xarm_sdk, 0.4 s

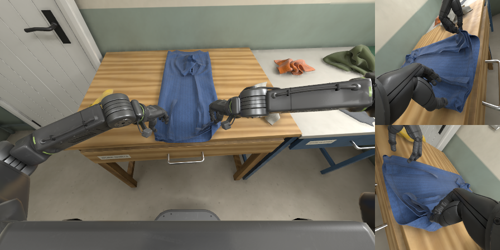R 464 -103 194, 3 2 -100, 83 56 4, 0, tips 13 30 105, 18 41 105, 7 43 105, -11 39 103, -23 40 92. L 444 103 187, 3 -2 -100, -81 59 -4, 39, tips 11 -13 104, 20 -64 107, 3 -65 106, -11 -63 102, -24 -64 92. Base. Head 0 54. Camera 126 0 639, 58 0 -82, 0 -100 0
right.set_servo_cartesian([463.8, -102.9, 194.5, 177.8, -0.1, 124.0])
right.set_gripper_position(0)
right.move_thumb(13.4, 30.0, 105.3)
right.move_index(17.7, 41.4, 105.3)
right.move_middle(7.1, 42.6, 105.5)
right.move_ring(-10.8, 38.6, 102.5)
right.move_little(-23.4, 39.8, 92.1)
left.set_servo_cartesian([444.3, 103.3, 187.1, -177.9, 0.0, -125.9])
left.set_gripper_position(408)
left.move_thumb(11.2, -13.5, 103.8)
left.move_index(19.7, -64.4, 106.9)
left.move_middle(2.7, -65.2, 105.7)
left.move_ring(-10.9, -63.5, 102.2)
left.move_little(-23.7, -64.2, 92.2)
base.move(0.0, 0.0, 0.0)
head.move(-0.1, 54.5)

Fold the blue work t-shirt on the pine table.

right.set_servo_cartesian([463.9, -103.0, 194.3, 177.8, 0.0, 124.0])
right.set_gripper_position(6)
right.move_thumb(17.2, 66.7, 84.7)
right.move_index(15.4, 21.7, 95.4)
right.move_middle(3.8, 33.3, 99.8)
right.move_ring(-10.7, 39.4, 101.7)
right.move_little(-23.3, 39.8, 92.1)
left.set_servo_cartesian([432.8, 105.8, 166.9, -178.0, 0.0, -125.9])
left.set_gripper_position(439)
left.move_thumb(12.2, -12.3, 104.3)
left.move_index(18.2, -66.7, 105.6)
left.move_middle(3.7, -66.2, 105.7)
left.move_ring(-11.0, -66.1, 101.9)
left.move_little(-23.3, -67.5, 91.7)
base.move(0.2, 0.2, 0.0)
head.move(0.0, 54.5)
